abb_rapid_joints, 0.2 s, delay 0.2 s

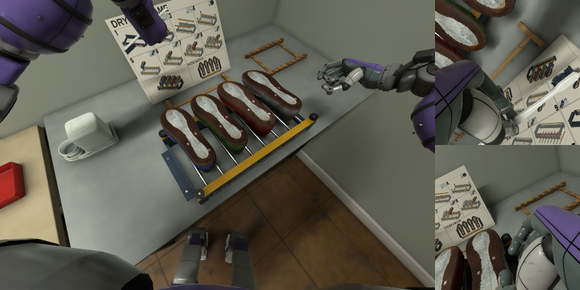R joints 52 53 -21 79 107 -62 7, 544 -262 192, -13 81 -57, 99 12 -5, 13, tips 17 27 107, 17 67 108, 6 44 74, -10 40 66. L joints 88 48 -51 106 57 -88 -104, 597 236 302, 88 26 -39, 25 45 86, 0, tips 16 -38 124, 21 -53 125, 3 -52 124, -12 -50 120. Torso joints 468. Base. Head 6 63. Camera 132 6 535, 45 5 -89, 10 -100 0
T_ROB_R: MoveAbsJ [52.3,52.6,-21.4,78.7,107.1,-61.6,7.1], vmax, fine, tool0;
T_ROB_R: g_MoveTo 12.8;
T_ROB_R: Set_thumb [17.1,27.4,106.6];
T_ROB_R: Set_index [17.4,66.6,107.9];
T_ROB_R: Set_middle [6.4,43.8,74.3];
T_ROB_R: Set_ring [-10.0,40.3,66.1];
T_ROB_L: MoveAbsJ [87.9,47.6,-51.2,106.1,56.7,-88.2,-103.9], vmax, fine, tool0;
T_ROB_L: g_MoveTo 0.0;
T_ROB_L: Set_thumb [15.6,-38.3,123.6];
T_ROB_L: Set_index [20.8,-53.3,125.2];
T_ROB_L: Set_middle [3.4,-51.9,124.5];
T_ROB_L: Set_ring [-12.1,-50.2,120.2];
Set_torso [467.6];
Set_base [0.0,0.0,0.0];
Set_head [5.7,63.0];

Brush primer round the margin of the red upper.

T_ROB_R: MoveAbsJ [52.2,52.5,-21.5,78.6,107.1,-61.6,7.0], vmax, fine, tool0;
T_ROB_R: Set_thumb [17.1,27.5,106.6];
T_ROB_R: Set_middle [6.4,43.8,74.4];
T_ROB_R: Set_ring [-10.0,40.3,66.2];
T_ROB_L: MoveAbsJ [89.7,41.8,-52.4,108.3,62.1,-83.7,-111.8], vmax, fine, tool0;
T_ROB_L: Set_thumb [17.5,-72.1,105.7];
T_ROB_L: Set_index [19.0,-29.2,112.2];
T_ROB_L: Set_middle [4.2,-44.9,121.3];
T_ROB_L: Set_ring [-11.0,-46.2,118.8];
Set_head [5.7,62.9];
